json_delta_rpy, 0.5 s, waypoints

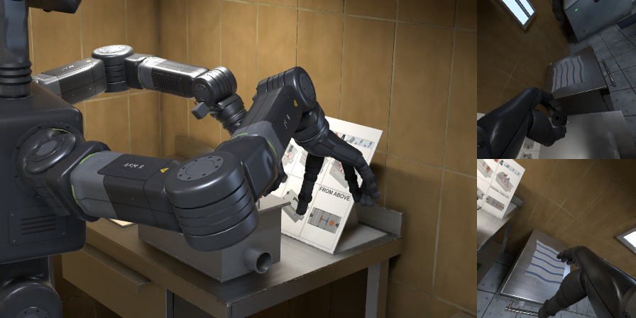R 428 -334 274, 0 0 -100, 100 0 0, 96, tips 15 -12 123, 21 106 124, 4 106 125, -13 107 122, -28 104 102. L 471 -23 198, 0 0 -100, -59 81 0, 25, tips 16 -26 124, 24 -67 125, 6 -66 125, -10 -43 56, -22 -42 51. Base. Camera -317 -1337 723, 47 83 -29, 87 -49 1

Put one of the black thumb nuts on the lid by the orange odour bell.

{"right": {"position": {"x": 0.1, "y": -0.3, "z": -0.1}, "thumb": {"thumb_x": -0.1, "thumb_y": 0.0, "thumb_z": 0.0}}, "left": {"position": {"x": 1.6, "y": -1.4, "z": -9.9}, "grip": 0.10, "thumb": {"thumb_x": 0.0, "thumb_y": -9.0, "thumb_z": -2.0}, "index": {"index_x": -0.8, "index_y": 5.1, "index_z": -1.3}, "middle": {"middle_x": 0.0, "middle_y": 4.2, "middle_z": -1.3}, "ring": {"ring_x": -0.1, "ring_y": -0.3, "ring_z": -0.1}, "little": {"little_x": 0.7, "little_y": 0.8, "little_z": 0.6}}, "base": {"forward": 0.1, "left": -0.1, "turn_left": 0.0}}
